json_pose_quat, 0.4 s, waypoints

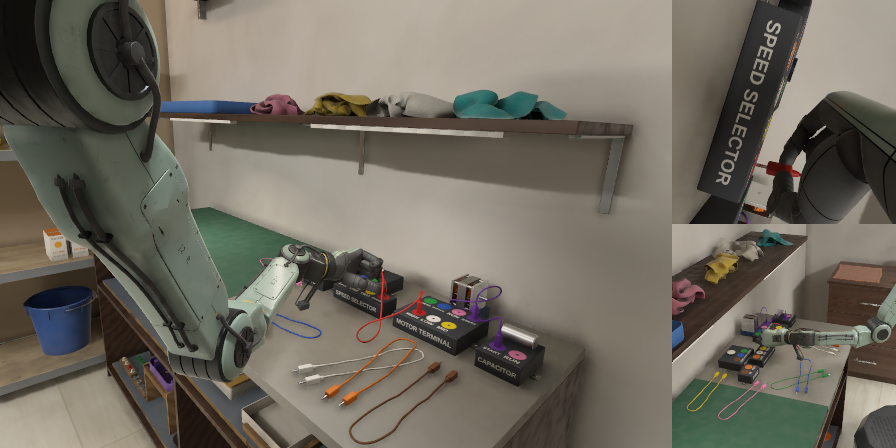R 791 -43 74, 30 -90 -32, 96 28 9, 0, tips 22 42 129, 25 67 132, 8 54 76, -13 52 67. Base. Camera -123 -340 468, 87 42 -25, 45 -89 3
{"arm": {"position": [0.791, -0.043, 0.074], "rotation": [0.487, 0.508, 0.636, -0.318], "gripper": 0.000, "thumb": [0.022, 0.042, 0.129], "index": [0.025, 0.067, 0.132], "middle": [0.008, 0.054, 0.076], "ring": [-0.013, 0.052, 0.067]}, "base": [0.000, 0.000, 0.000]}

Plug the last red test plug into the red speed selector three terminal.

{"arm": {"position": [0.790, -0.042, 0.072], "rotation": [0.487, 0.507, 0.636, -0.319], "gripper": 0.001, "thumb": [0.025, 0.052, 0.125], "index": [0.027, 0.055, 0.124]}}
